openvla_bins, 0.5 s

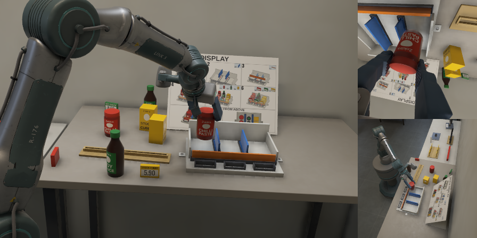R 61 -19 1172, 13 48 87, -96 -16 23, 55. Base. Camera 581, 5 -92 -38

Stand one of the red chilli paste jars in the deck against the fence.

128 133 129 130 126 127 128 128 128 128
